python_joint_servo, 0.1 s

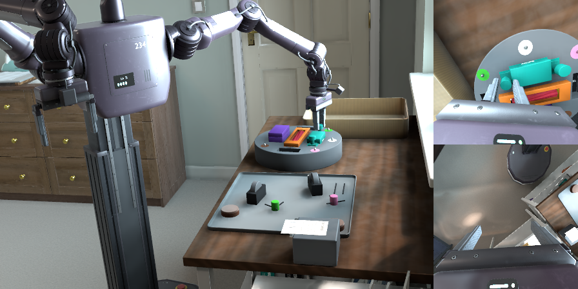R joints -10 134 22 118 -73 41 138, 399 -314 400, 0 0 -100, 0 100 0, 110. L joints 47 104 -93 67 -50 25 -105, 170 735 107, 0 0 -100, 21 -98 0, 31. Torso joints 758. Base. Camera 1628 -737 778, -78 53 -33, 58 81 -9
right.servo_j([-0.168, 2.340, 0.386, 2.064, -1.266, 0.718, 2.401])
right.gripper.move(0.110)
left.servo_j([0.812, 1.809, -1.616, 1.175, -0.871, 0.437, -1.836])
left.gripper.move(0.031)
torso.move(0.758)
base.move(0.000, 0.000, 0.000)

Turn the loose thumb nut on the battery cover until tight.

left.servo_j([0.875, 1.806, -1.653, 1.165, -0.896, 0.423, -1.421])
